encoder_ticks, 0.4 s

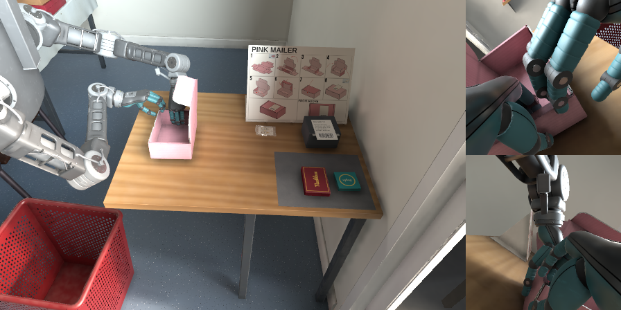R joints 31 -3 -85 96 -47 -100 82, 427 141 66, 64 -8 -77, 76 -10 64, 38, tips 15 21 125, 21 73 125, 4 75 124, -12 73 122. L joints 46 38 -56 92 86 -77 -59, 494 119 23, 0 6 -100, 17 98 6, 6, tips 15 -39 124, 21 -60 124, 4 -60 124, -12 -60 121. Torso joints 295. Base. Camera 489 -960 861, 16 70 -70, 98 -20 2
2399,2012,1077,3136,1509,912,2982,38,15,21,125,21,73,125,4,75,124,-12,73,122,2574,2477,1415,3095,3025,1175,1372,6,15,-39,124,21,-60,124,4,-60,124,-12,-60,121,295,0,0,2048

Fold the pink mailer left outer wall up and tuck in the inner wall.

2393,2017,1082,3135,1525,917,2982,22,15,21,124,21,73,125,5,57,123,-12,73,122,2574,2477,1416,3098,3025,1176,1376,0,16,-47,121,21,-57,123,4,-58,124,-12,-59,120,294,0,0,2048
